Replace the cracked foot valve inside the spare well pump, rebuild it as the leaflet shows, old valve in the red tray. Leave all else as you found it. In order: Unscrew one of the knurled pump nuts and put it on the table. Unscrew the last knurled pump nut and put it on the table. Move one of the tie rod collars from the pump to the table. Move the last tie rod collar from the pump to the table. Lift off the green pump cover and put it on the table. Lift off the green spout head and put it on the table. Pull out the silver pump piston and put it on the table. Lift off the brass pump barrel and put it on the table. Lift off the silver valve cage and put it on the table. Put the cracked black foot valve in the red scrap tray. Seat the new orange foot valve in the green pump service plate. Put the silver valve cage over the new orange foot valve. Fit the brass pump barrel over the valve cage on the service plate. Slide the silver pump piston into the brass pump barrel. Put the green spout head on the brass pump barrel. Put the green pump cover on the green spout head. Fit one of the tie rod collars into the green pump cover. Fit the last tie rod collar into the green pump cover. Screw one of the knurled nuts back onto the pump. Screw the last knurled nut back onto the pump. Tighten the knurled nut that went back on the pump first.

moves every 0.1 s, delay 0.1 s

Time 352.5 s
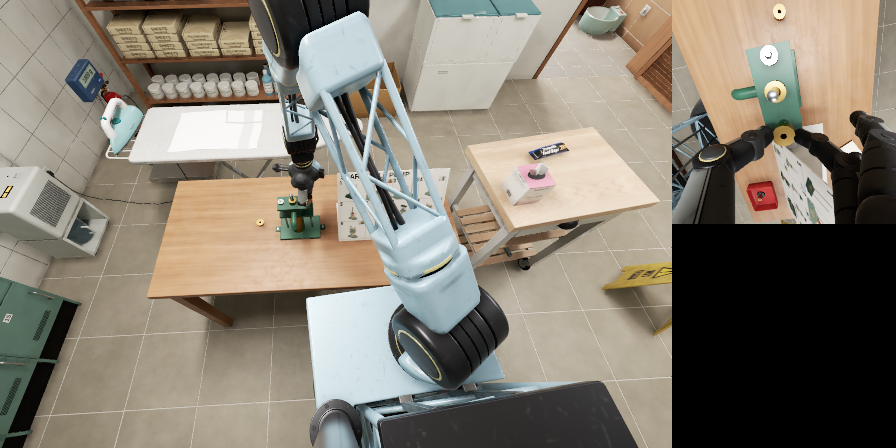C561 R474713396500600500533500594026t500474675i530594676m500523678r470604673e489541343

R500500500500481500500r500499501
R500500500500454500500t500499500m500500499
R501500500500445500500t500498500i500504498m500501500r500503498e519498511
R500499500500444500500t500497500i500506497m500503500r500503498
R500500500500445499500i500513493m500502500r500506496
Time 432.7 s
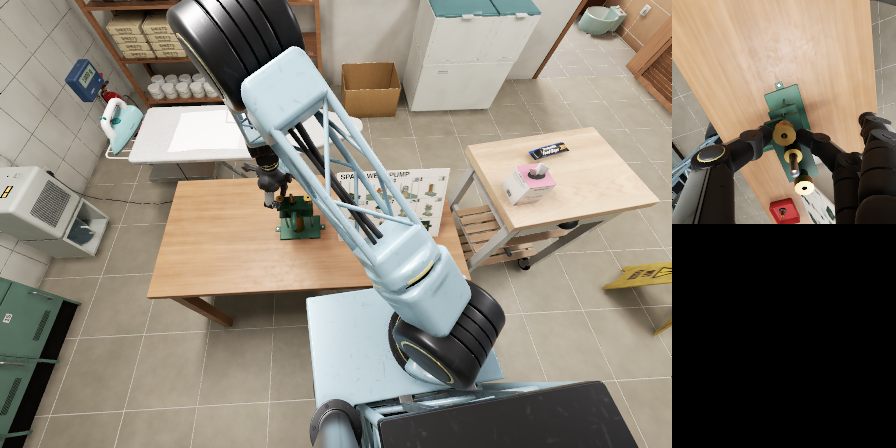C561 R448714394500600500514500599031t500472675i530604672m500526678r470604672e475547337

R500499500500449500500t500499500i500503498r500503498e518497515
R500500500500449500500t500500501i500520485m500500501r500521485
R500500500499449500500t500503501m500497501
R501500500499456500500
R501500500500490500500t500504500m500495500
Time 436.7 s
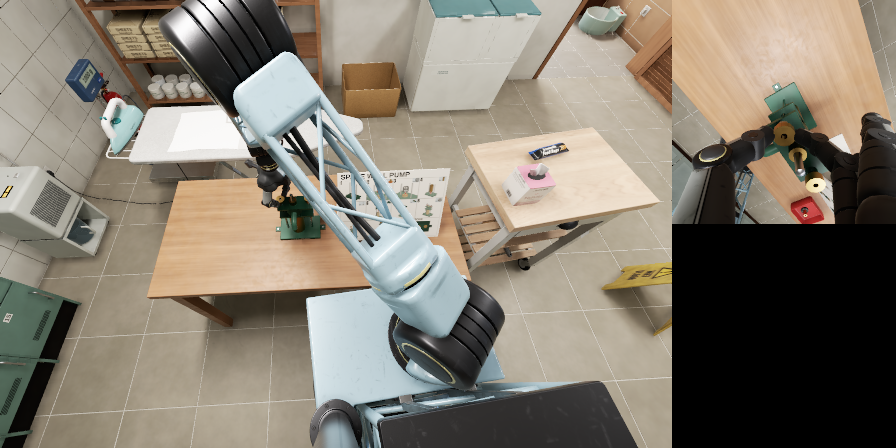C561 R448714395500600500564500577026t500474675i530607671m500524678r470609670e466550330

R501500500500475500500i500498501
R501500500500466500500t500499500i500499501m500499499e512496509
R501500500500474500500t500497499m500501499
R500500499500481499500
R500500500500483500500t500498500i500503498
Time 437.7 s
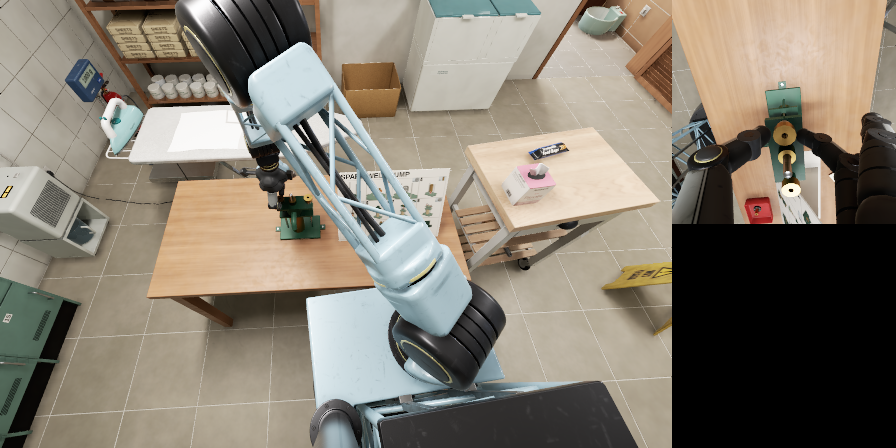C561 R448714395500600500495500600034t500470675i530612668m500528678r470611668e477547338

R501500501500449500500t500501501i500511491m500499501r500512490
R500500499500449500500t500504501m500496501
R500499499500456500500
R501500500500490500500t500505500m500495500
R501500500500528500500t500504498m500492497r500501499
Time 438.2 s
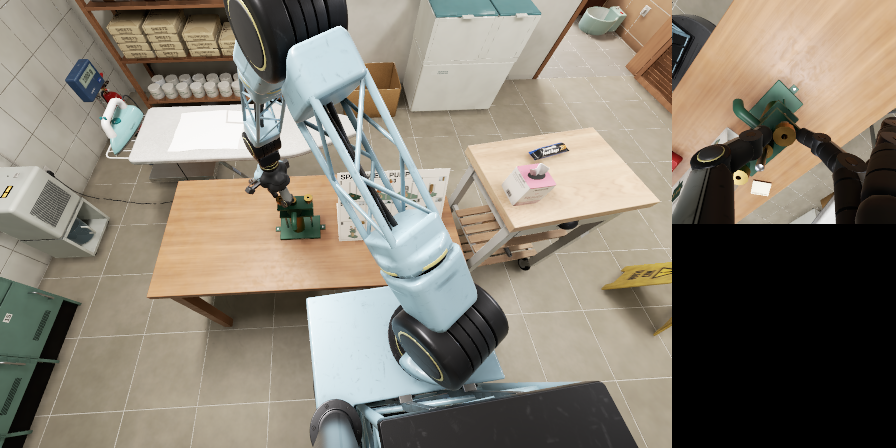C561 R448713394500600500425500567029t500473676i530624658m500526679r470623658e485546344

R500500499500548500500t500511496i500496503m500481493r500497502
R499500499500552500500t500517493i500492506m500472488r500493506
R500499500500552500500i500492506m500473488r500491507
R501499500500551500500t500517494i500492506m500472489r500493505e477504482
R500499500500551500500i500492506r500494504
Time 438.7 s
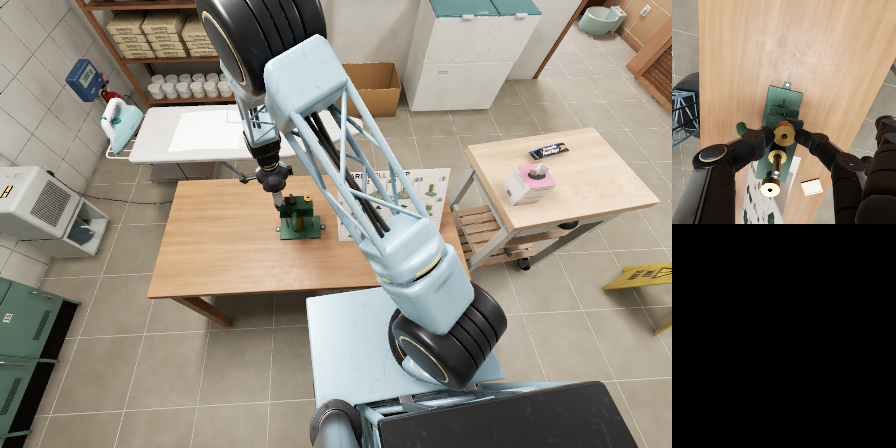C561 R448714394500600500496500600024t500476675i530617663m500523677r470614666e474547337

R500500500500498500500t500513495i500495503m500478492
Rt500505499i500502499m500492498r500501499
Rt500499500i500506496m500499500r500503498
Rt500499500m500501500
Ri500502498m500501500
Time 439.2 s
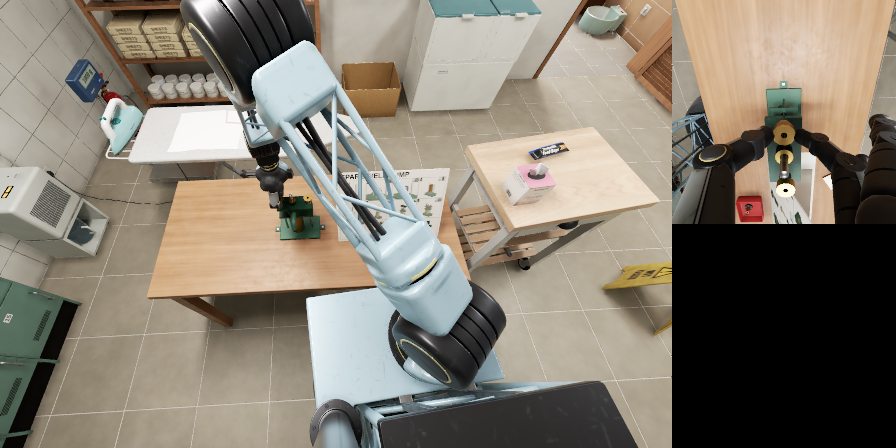C561 R448714395500600500503500600026t500474676i530615665m500524678r470612667e474547337

Rt500499500m500501500
Rt500497500m500502500
hold
Rr500501499
Ri500504497m500500499r500506495
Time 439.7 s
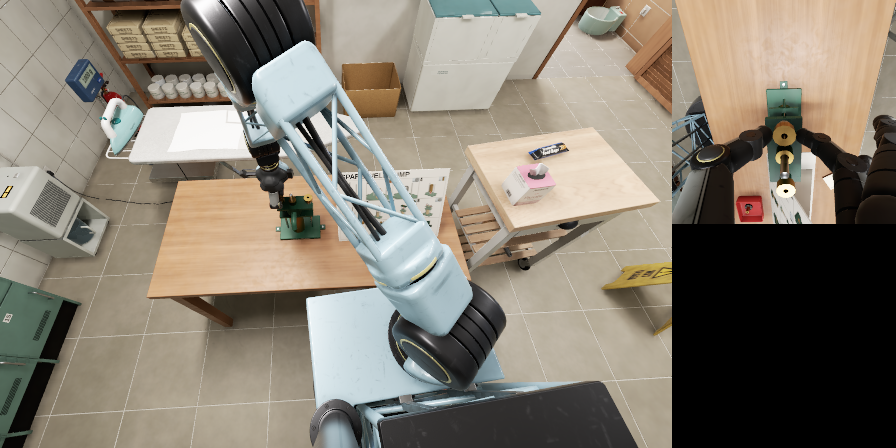C561 R448714395500600500503500600032t500472675i530616663m500527678r470613666e475547337

R501489500t500496500i500506495m500503500r500508493
R501472500i500506495m500504500r500508493
R504460500i500505496r500506495
R510460500r500504497
R512470500500497500500
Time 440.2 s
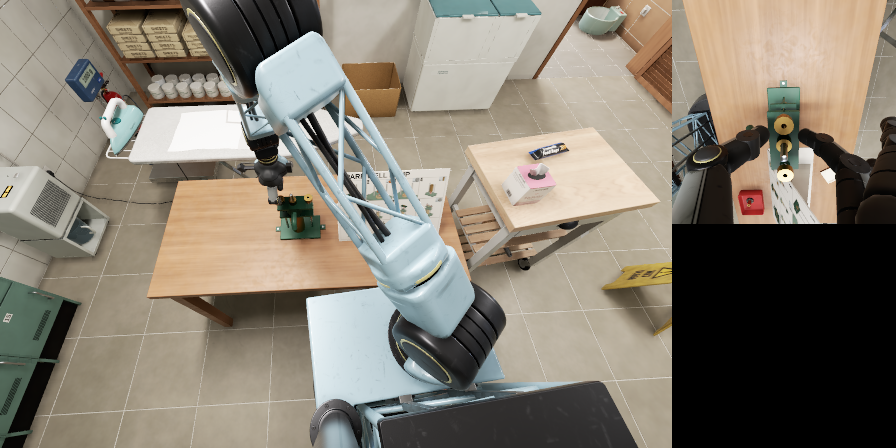C561 R449702395500600500503500600039t500468676i530624658m500530678r470623658e479539331

R511481500499491500500
R512489500499486499500
R514491502500482499500
R517493501500480500500
R520494501500480500500
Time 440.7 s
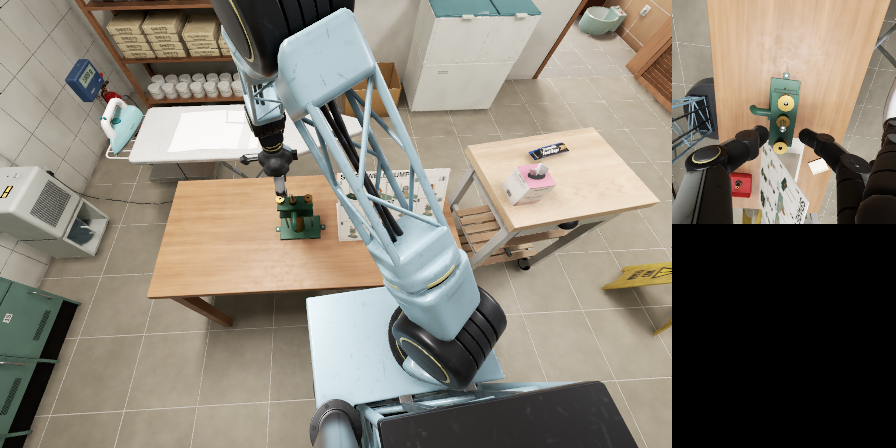C561 R456694395500600500481500598040t500468676i530624657m500530678r470624657e488533331

R521495501500481500500
R521497501500481500500
R520500501499481500500
R518502502499480500500
R515505501500482500500
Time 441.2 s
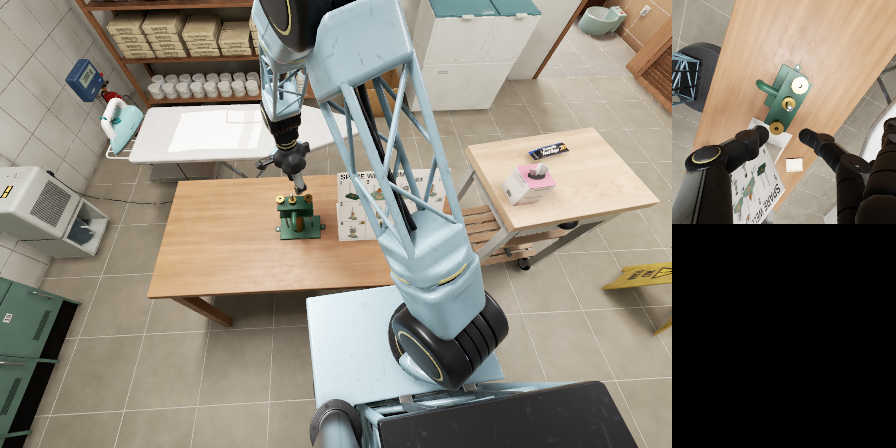C561 R466692396500600500448500586040t500468676i530624657m500531678r470624657e498530335

R512506500500484500500
R511513500500489500500
R514524501
R511529501500499500500
R506526500
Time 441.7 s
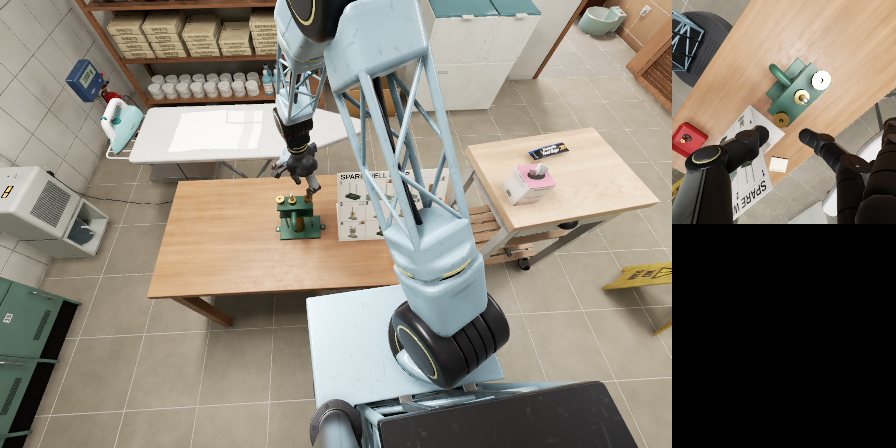C561 R473700396500600500432500573040t500468676i530624657m500531678r470624657e501533341

R501518500
R500511500
R500505500
hold
hold
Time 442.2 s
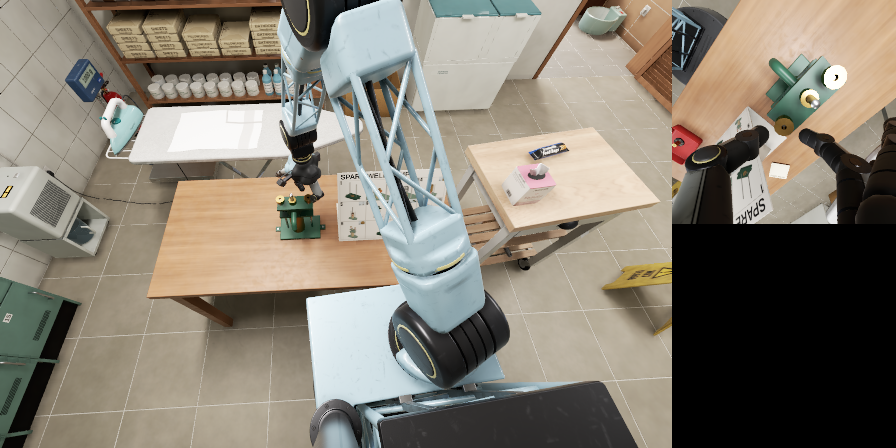C561 R474707396500600500432500573040t500468676i530624657m500531678r470624657e499537345

hold
hold
R501507500
R501514500
R500516500
R500512501t500501500m500499500
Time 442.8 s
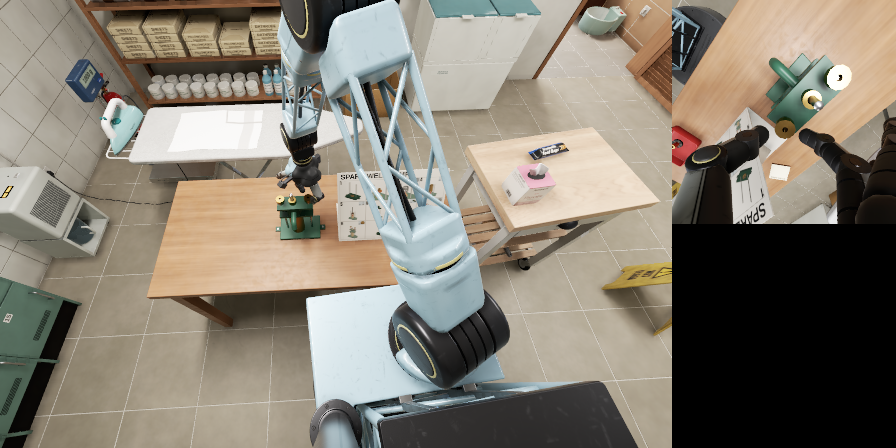C561 R474711396500600500432500573040t500468676i530624657m500531678r470624657e498540347

R500507500t500505500m500495500
R501504500t500508500m500492500
R500502500t500503500m500498500
Rt500504499i500498502m500493498r500498502
Rt500510497i500493506m500483494r500495505
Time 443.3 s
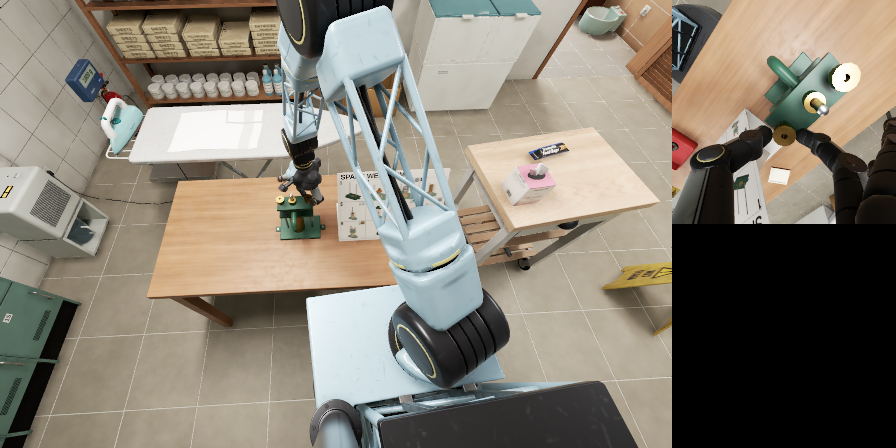C561 R474714396500600500432500573030t500473676i530624657m500526678r470624657e498541348

Rt500516494i500493506m500473489r500493506
Rt500517494i500492506m500473489r500492506
Rt500518494i500492506m500472489r500492506
R500499500500502500500i500492506r500492506
R500499500500515500500t500517494i500492505r500492505
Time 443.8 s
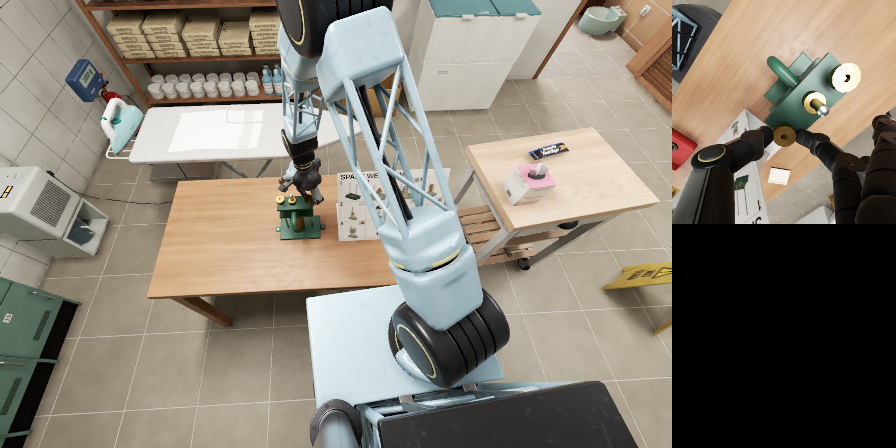C561 R474714396500600500432500573026t500475675i530614666m500524677r470614666e498541348

R500499500500531500500i500492505r500492505
R500499499500540500500i500492505r500492505
R500499499500543500500i500492505r500492505
R499499499500543500500
R500499500500543500500t500513495i500497501m500479492r500497501
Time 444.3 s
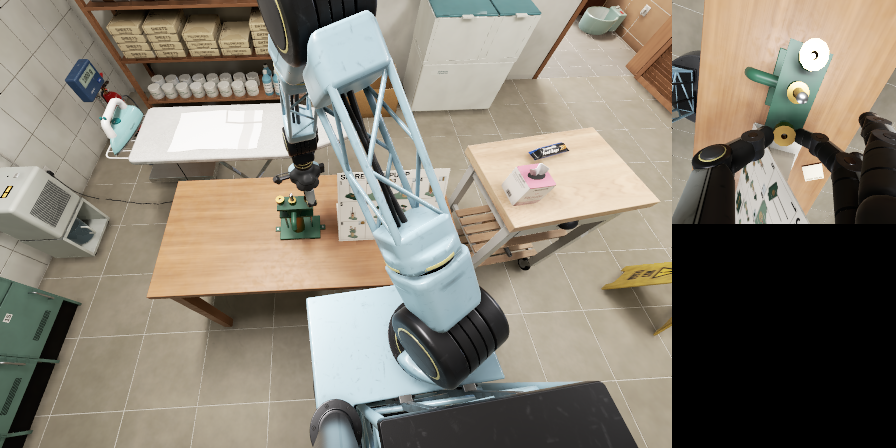C561 R474714396500600500485500599024t500475675i530602674m500523677r470602674e490542344

R500499500500543500500t500505499i500502499m500492498r500502499
R500499500500538500500t500499500i500504498m500501500r500504498
R500499500500507500500e492501495
R501500500500471500500t500499500
R501500500500450500500t500499500m500500499
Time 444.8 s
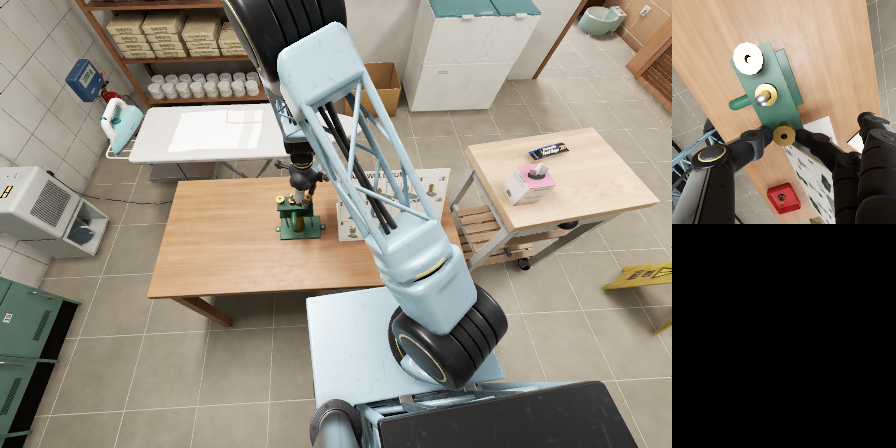C561 R474714396500600500528500596028t500474675i530604673m500525678r470604673e486543342

R501500500500445500500t500498500m500502500
R500500500500445500500t500498500m500502500
R500500500500445500500t500501500i500521484m500498500r500521485
R501500500500446500500t500509497i500516488m500487496r500516488
R501499500500451500500t500516495i500506496m500476492r500505496
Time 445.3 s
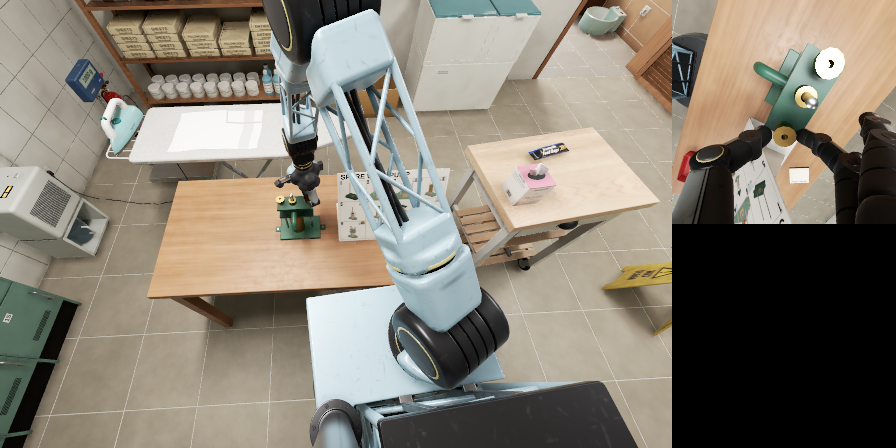C561 R474714396500600500436500577030t500472675i530613666m500525677r470613666e498541348

R500499500500485500500t500518494i500492506m500473489r500492506
R500499499500526500500t500516494i500492506r500492506
R500499499500550500500t500517494i500492505m500473489r500492505
R500499499500555500500i500492505r500492505
R500499500500555500500i500492505r500492505
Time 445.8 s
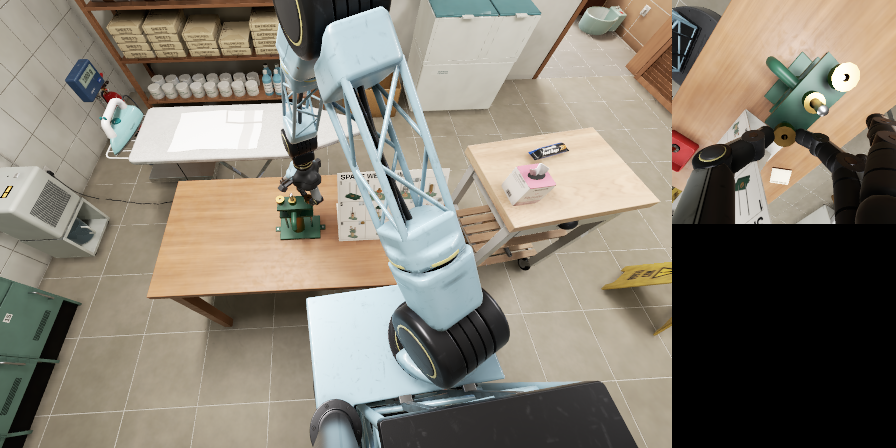C561 R474714396500600500449500586024t500476675i530609669m500523677r470608669e494542346

R500499500500555500500t500513496m500478492
R500499500500555500500t500505499i500501499m500491498r500501499
R500499500501551500500t500500499i500505497m500501500r500505497
R500499500501521500500t500500499
R500500500500484500500t500500499m500501499
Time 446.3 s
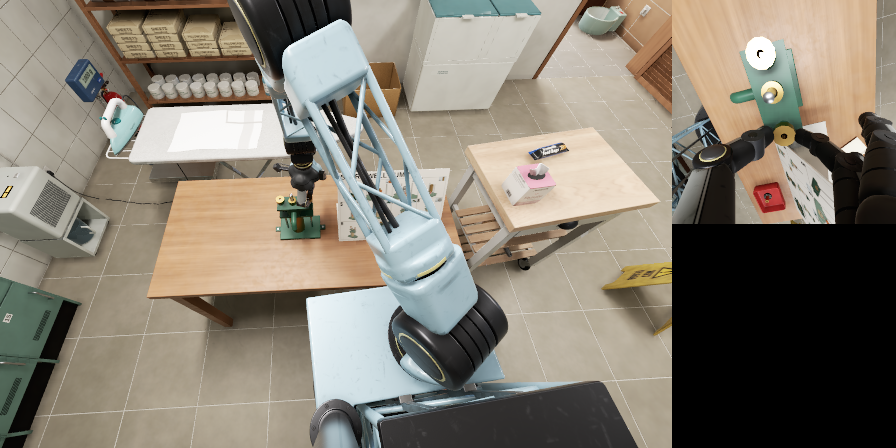C561 R474714396500600500538500592028t500474675i530606671m500525678r470606671e484543340

R501500501500463500500
R502500501500458500500t500499500m500501500
R501500500500458500500t500499500m500501500
R500500500500458500500t500497501i500517487m500502501r500517487
R500500500500459500500t500500501m500499500
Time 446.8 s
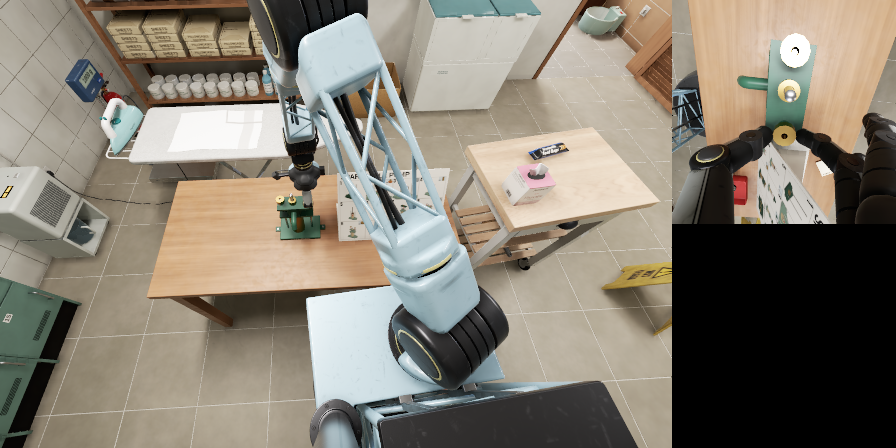C561 R474714396500600500474500597030t500473675i530608670m500526677r470608670e493542346

R500500500500461500500t500508498i500509493m500488497r500509493
R500500500500474500500t500516495i500494504m500477492r500494504
Rt500518494i500492506m500474490r500492506
Ri500492506r500492506
Rt500517494i500492505m500475490r500492505
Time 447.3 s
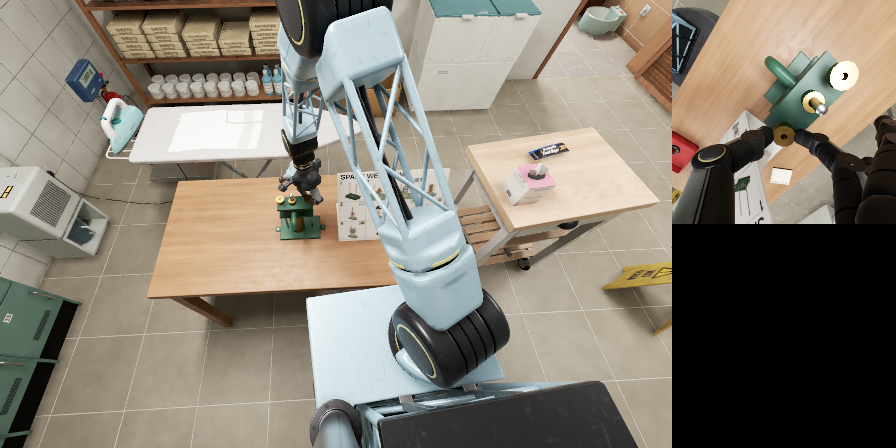C561 R473714396500600500434500575024t500475675i530615664m500522676r470615664e498541348

Rt500517494i500492505r500492505
Ri500492505r500492505
R501499500500501500500i500492505r500492505
R501499500500513500500i500492504m500474490r500492504e490500494
R500499500500529500500i500492504r500492504
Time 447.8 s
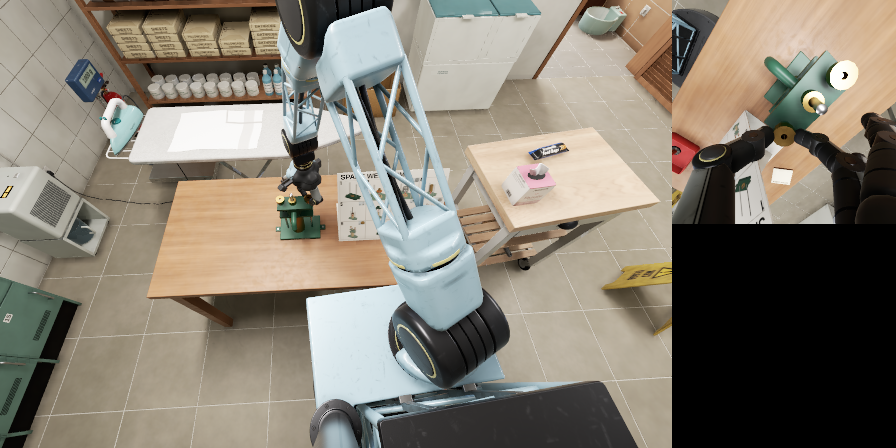C561 R474714396500600500436500577023t500476675i530603672m500523677r470603672e496541348

R500499499500539500500i500493504r500493504
R500499500500541500500
R500499500500542500500
R500499500500542500500t500514495m500478491
R500499500500542500500t500506498i500500499m500491497r500500499
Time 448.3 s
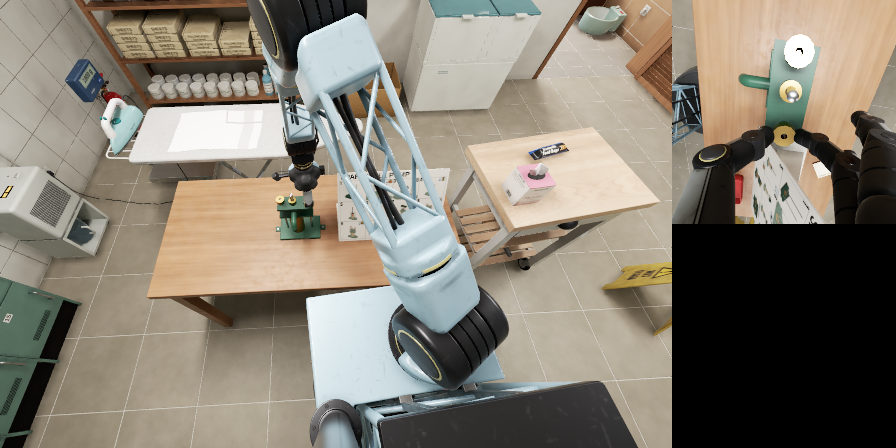C561 R474714396500600500500500600023t500476675i530595676m500522677r470595676e487542343

R500499500500539500500t500500499i500501499m500501500r500501499
R500499500500510500500t500500499
R500500500500474500500t500500499
R501500500500451500500m500499500
R502500500500445499500t500498500m500501500
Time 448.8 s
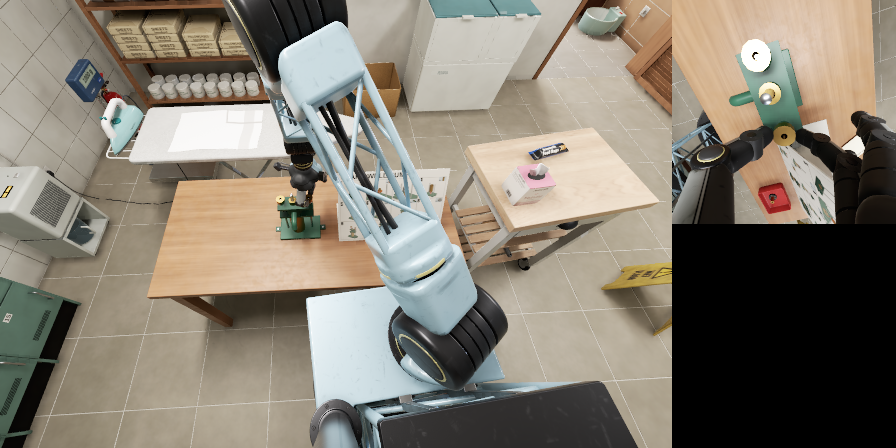C561 R474714396500600500512500599028t500474675i530596675m500525677r470596676e488542343

R501499500500445499500m500502500
R500500500500445500500t500499501i500523486m500499500r500523487
R500500500499446500500t500507499i500525485m500487497r500525485
R501500500499449500500t500514496i500513492m500477492r500513492
R500499499500481500500t500517494i500494504m500473489
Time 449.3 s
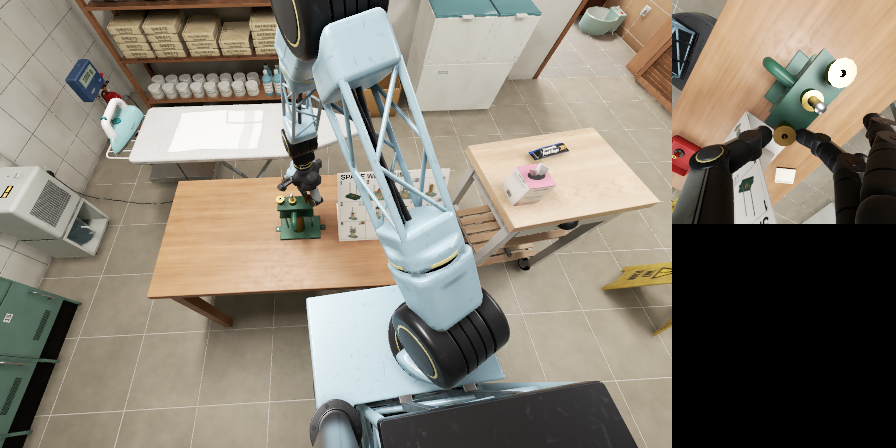C561 R473714396500600500424500565026t500474675i530617664m500524677r470617664e499541349

R500499499500522500500i500492506r500495503
R500499499500549500500t500516494i500492505m500472489r500498501
R500499499500556500500i500492505r500499500
R501499500500556500500i500493504
R500499500500556500500t500514495i500494503m500477491
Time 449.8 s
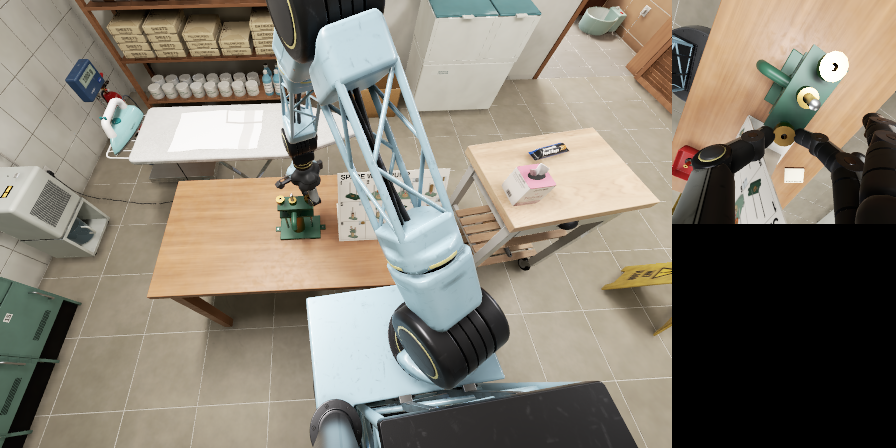C561 R474714396500600500465500594023t500476675i530605671m500522677r470604673e492542345

R500499499500556500500t500506498i500500499m500490497r500503498e474504483
R500499499501552500500t500500499i500504498m500501500r500503498
R500499500501520500500t500499500
R501500500500479500500
R501501501500453500500t500499500m500499499
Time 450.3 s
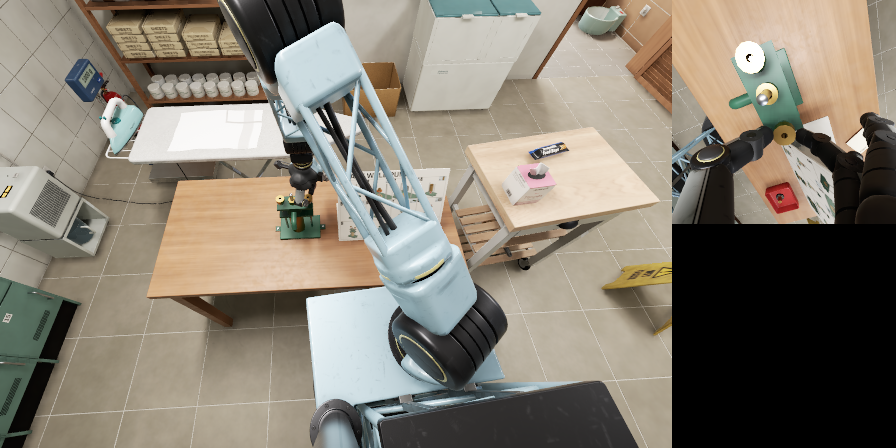C561 R474713396500600500530500595029t500473675i530607671m500526678r470602674e486542341

R501500501500447500500t500499501i500518486m500498500r500514490
R500499499500446500500t500506499i500514490m500488497r500520485
R500499500500448500500t500514496i500504497m500478492r500515489
R501500500500464500500t500518493i500492506m500472488r500506496
R500500499499484500500t500516494i500492506r500499501
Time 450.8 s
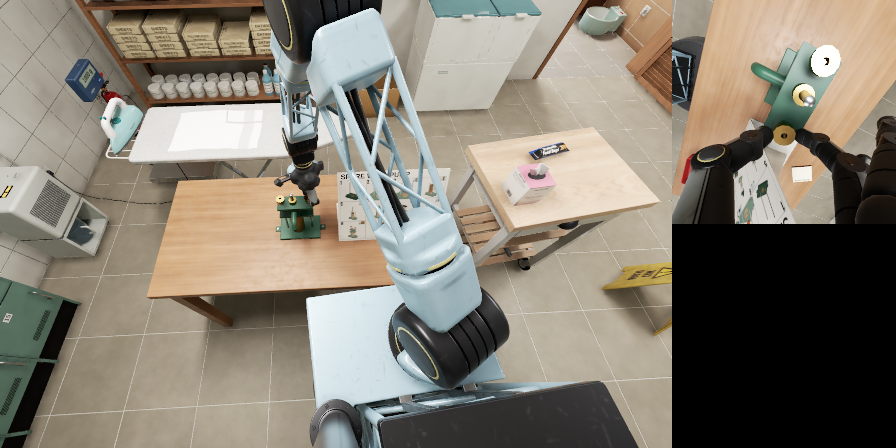C561 R474713396500600500442500582025t500475675i530617663m500523677r470614666e496541347

Rt500517494i500492505m500472489r500497502
Ri500492505r500495503
R500499499500501500500i500492505
R500500499500502500500i500492505r500495503
R500500499500518500500i500492504r500493504
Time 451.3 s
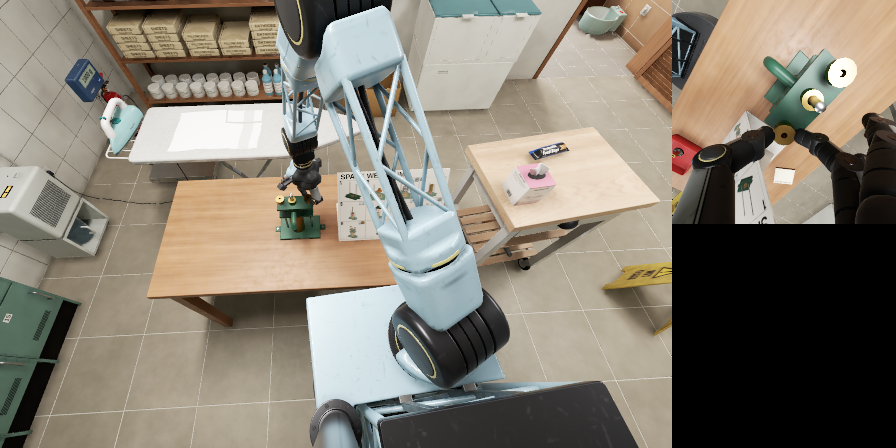C561 R474713396500600500437500578024t500476675i530605672m500523677r470609669e497541348

R500500499500538500500
R500500499500551500500i500496502r500495503
R499500499500554500500t500514495i500497501m500476491r500496502e473503485
R499499499500544500500t500506498i500499500m500490497r500499500
R499499500500530500500t500500499i500502499m500500501r500502499
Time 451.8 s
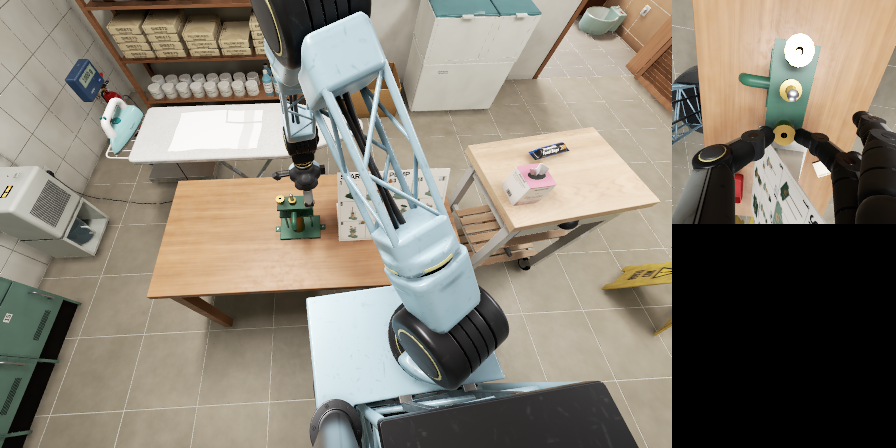C561 R474713396500600500502500600025t500475675i530596676m500523677r470600674e487542342

R499500500500522500500t500499500m500501500
R500500500500519500500
R500500500500518500500t500500499m500500499
R500500500500516500500t500499500m500501499
R500500500500495500500t500498500
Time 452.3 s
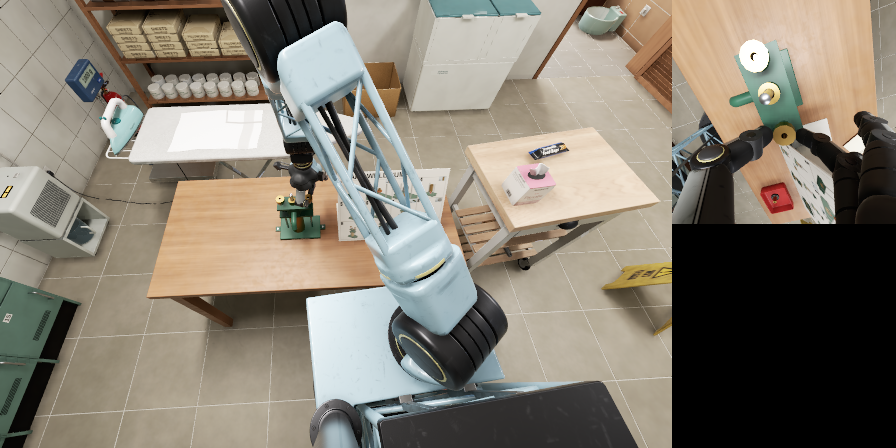C561 R474713396500600500538500593029t500473675i530599674m500526678r470603673e483543340

R501500500500467500500
R501500501500450500500t500499500
R501500501500446500500
R500500500500445500500t500499500i500509495m500501500r500508495
R500500499500445500500t500499501i500526482m500501501r500521484
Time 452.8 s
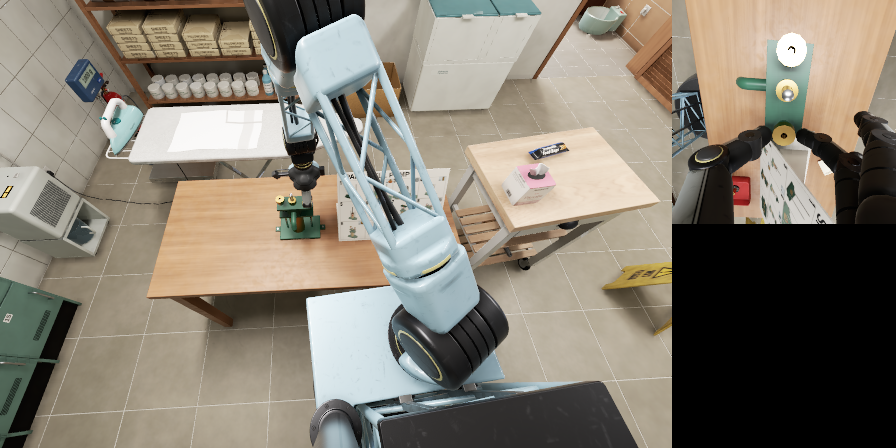C561 R474714396500600500473500596032t500472675i530599674m500527677r470604673e493541346

R501499500500446500500t500503501m500497501
R501499500500449500500
R500500500500481500500t500504500m500495500
R500500500500522500500t500503499i500501500m500495498r500501499
R499500499500549500500t500508497i500495505m500485495r500497503e476501487
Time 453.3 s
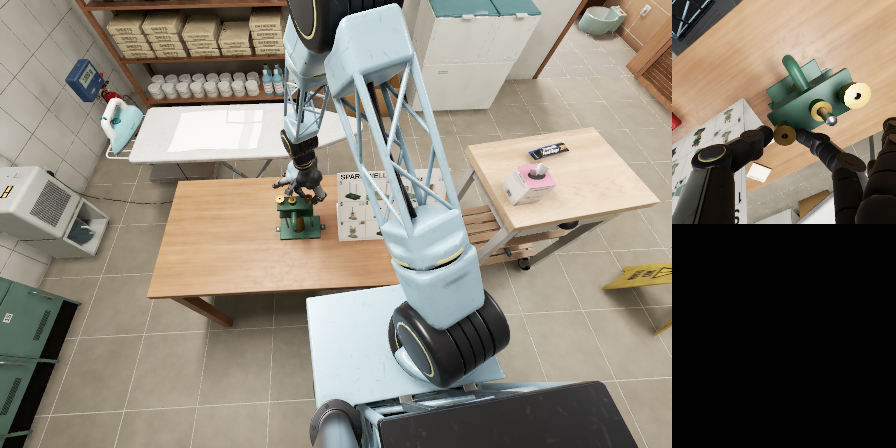C561 R473713396500600500420500559028t500474676i530625657m500525679r470624657e498541349

R500500500500556500500t500515494i500493506m500475490r500494505
R501500500500556500500t500518493i500490508m500471488r500492506
R502499501500555500500t500515495i500494505m500476490
R501499500500555500500t500505498i500502498m500491497r500501500
R499499499500552500500t500499501i500508493m500502501r500505496
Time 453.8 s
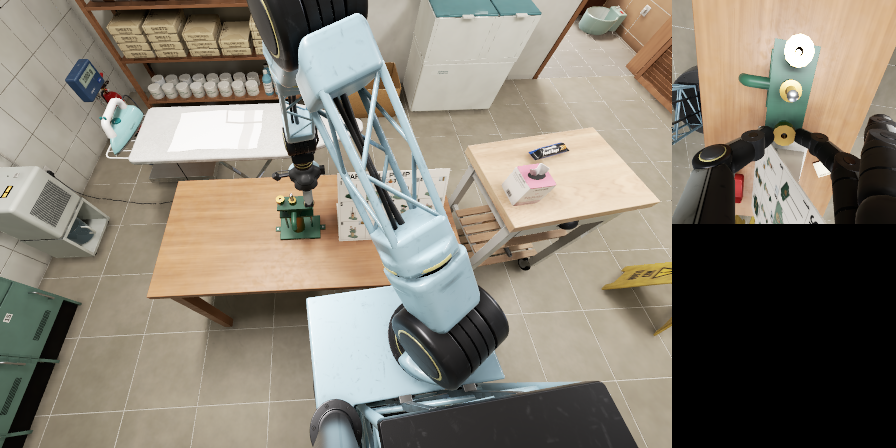C561 R474714396500600500504500600024t500475675i530612667m500522677r470616663e486542342

R499499500500520500500t500499500
R499500500500480500500t500499500m500501500
R500501501500455500500m500501500
R501500501500448500500t500501500i500510491m500496499r500504497
R501499500500447500500t500508498i500508493m500485496r500499501
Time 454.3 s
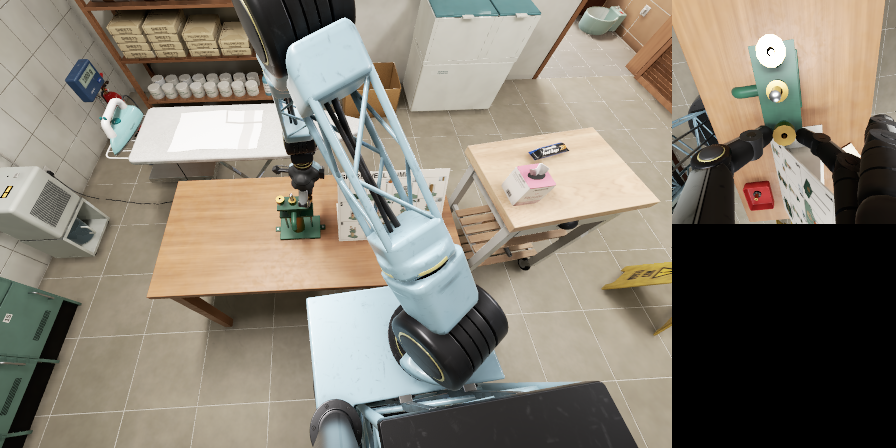C561 R474714396500600500496500600030t500473676i530615665m500526678r470622659e490542344

R501499500500449500500t500515495i500503497m500475491r500496504e519498510
R500500500500465500500t500519493i500497502m500471488r500492506
R499500498500485500500i500495504r500492506
Ri500497502m500471488r500492506
Ri500498501r500492505
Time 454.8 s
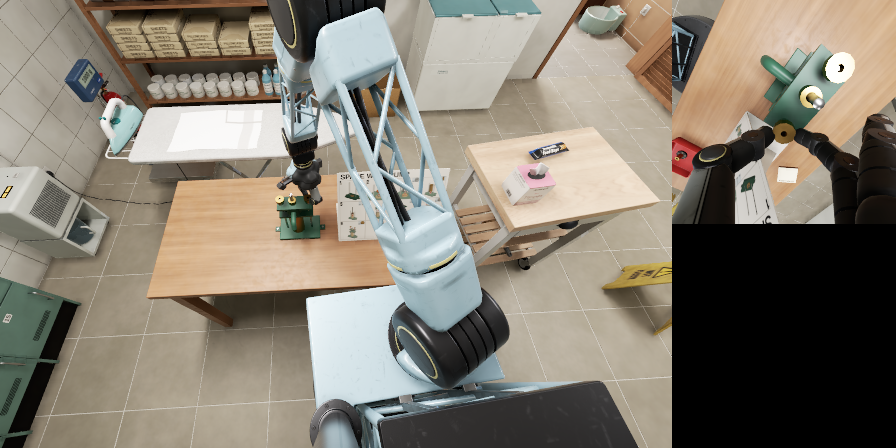C561 R474713396500600501440500580024t500476675i530610669m500523678r470615664e495541347

R498500498499502500500t500517494r500492505
R498500497499517500500i500496503r500492505
R498499497500537501500i500494503r500492505
R497499497500549501500i500496503r500492504
R496499498500553500500t500514495i500499500m500476490r500494503
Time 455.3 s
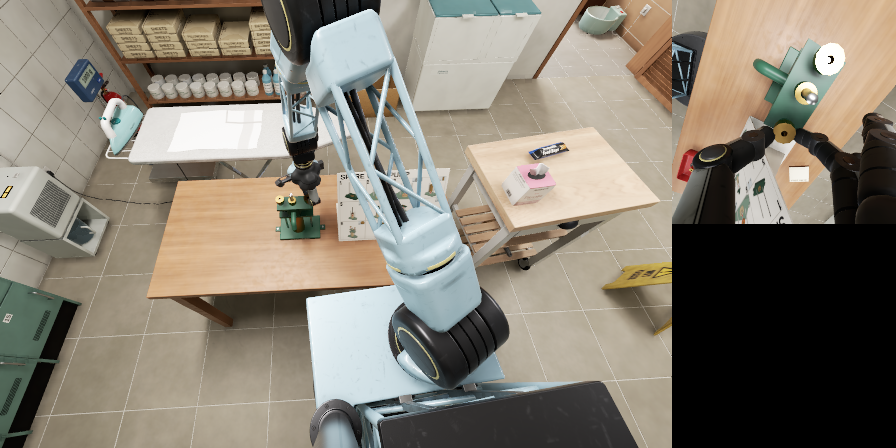C561 R475713396500600500468500595023t500476675i530605672m500522678r470603672e491542344

R495499498500554500500t500506498i500502499m500490497r500501500
R499500500500491500500t500500499i500501499m500501500r500505497
R502501501500470500500t500500499i500505497
Rt500499500i500505497m500499500r500503498
Rt500499500i500504497m500500499
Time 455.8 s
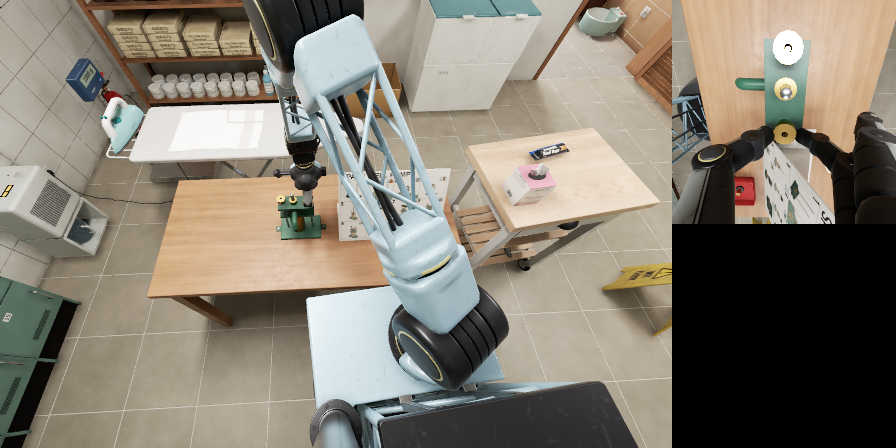C561 R475714396500600500487500599027t500474675i530604673m500524678r470604671e490542344

R499500499t500499500i500501499m500502500
Rt500497500m500504500
R502497501t500498500m500502500
R501482500t500495500i500506496m500505500r500505497
R501466497t500492500i500511492m500508500r500511493
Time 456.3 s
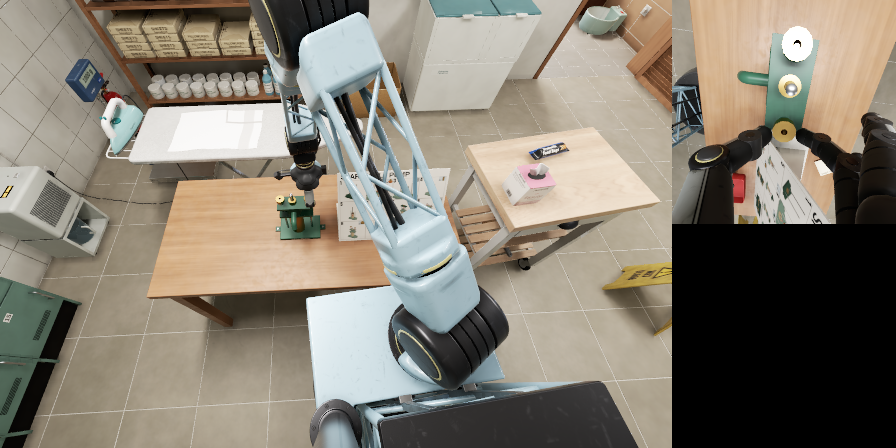C561 R475713396500600500487500599033t500471675i530607671m500527678r470605670e491540343

R504453489t500489500i500512491m500510500r500515490
R509451481t500488501i500511491m500511500r500513491
R515457470t500487501i500508493m500511500r500508493
R519466461t500487500m500512500r500504496
R522474458t500487500i500503497m500512500
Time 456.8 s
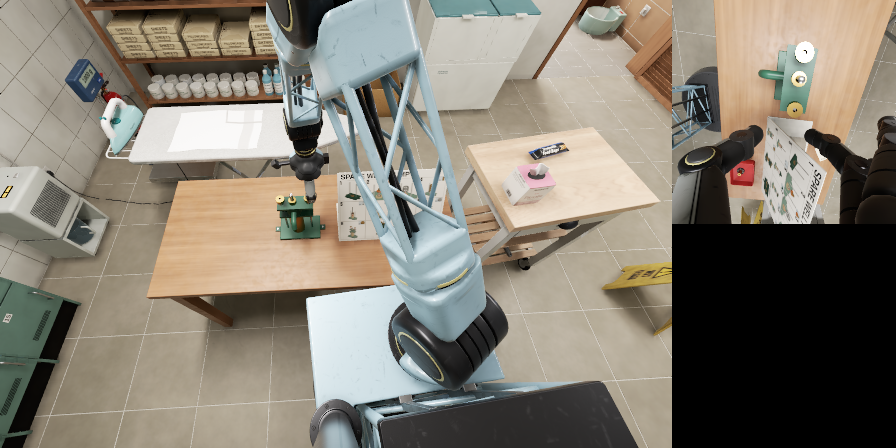C561 R480691387500600501487499599062t500456676i530622659m500542678r470622659e500522324

R521480460t500487500m500512500r500502498
R515492470t500487500m500512500
R509503482t500488500m500512500
R504506493t500488500m500512500
Rt500488500m500511500
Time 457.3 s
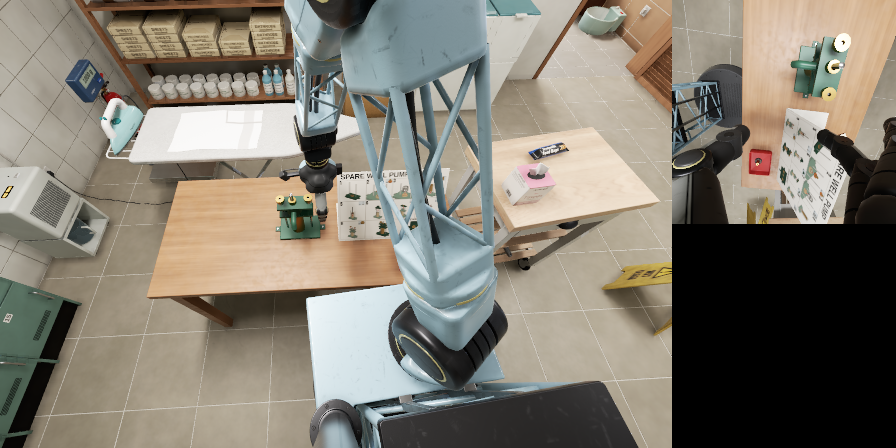C561 R487685372500600501487499599099t500438676i530624657m500560678r470624657e506516316

Rt500487500m500511500
Rt500488500m500511500
Rt500488500m500511500
Rt500488500m500511500
Rt500487499m500511499
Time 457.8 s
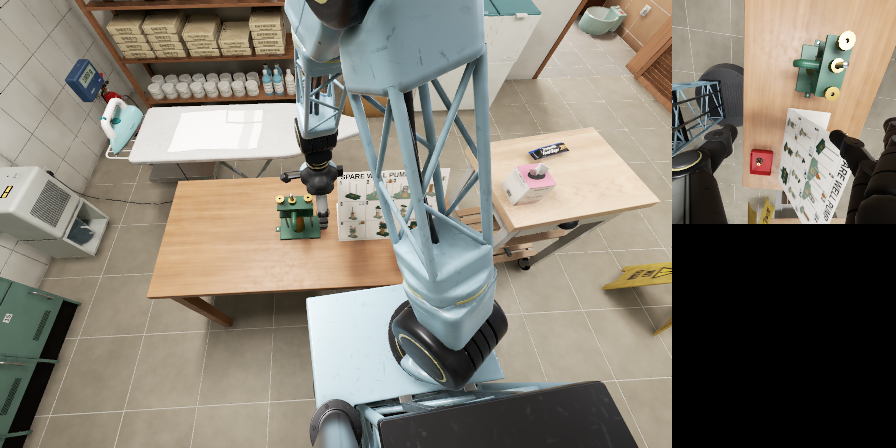C561 R487685372500600500487500599134t500420676i530624657m500577679r470624657e506516316

Rt500490500m500511499
hold
Rt500496500m500504500
hold
hold
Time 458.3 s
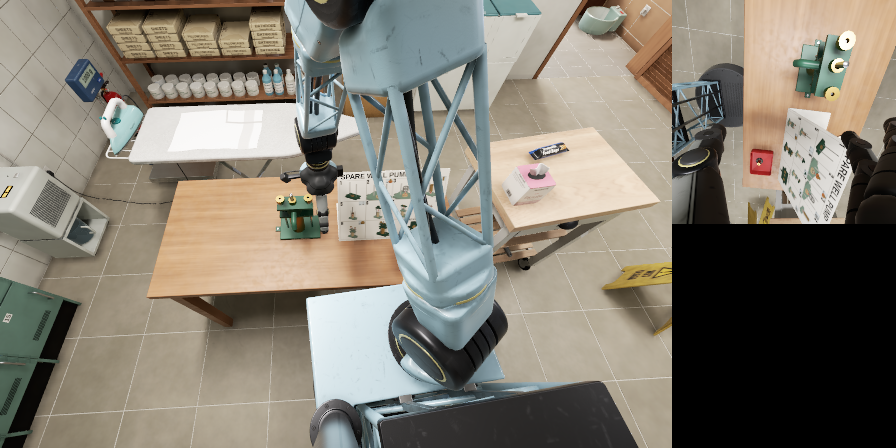C561 R487685372500600500487500599152t500408676i530624657m500591678r470624657e506516316

hold
hold
hold
hold
hold
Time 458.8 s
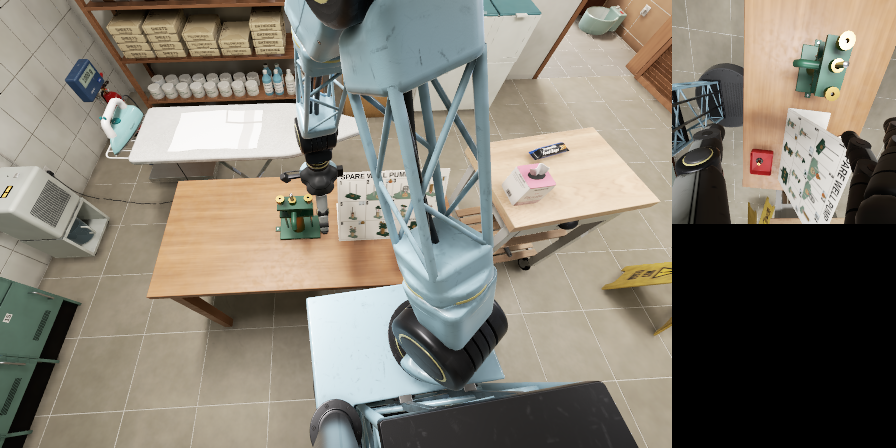C561 R487685372500600500487500599152t500407676i530624657m500591678r470624657e506516316

hold
hold
hold
hold
hold
